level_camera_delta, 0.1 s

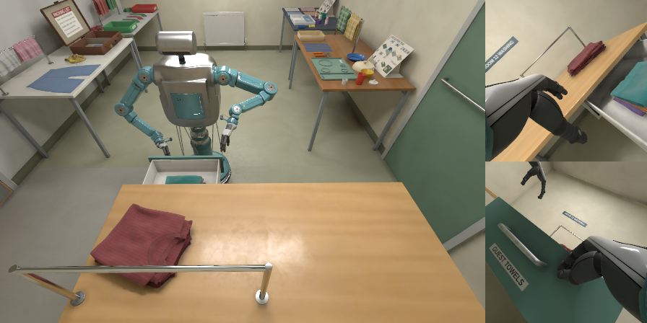R -513 1071 1072, 38 63 -67, 31 -77 -55, 0, tips 15 41 124, 21 51 125, 4 47 123. L -107 879 973, -10 93 -37, 23 38 90, 88, tips 15 5 124, 21 -99 126, 4 -98 126. Base. Camera 1793, 0 72 70, 100 1 0

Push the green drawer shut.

R498501478500502500500t501504499i500498499m499504502 L500500499500500500499t500500500i500500500m500500500 B500500500
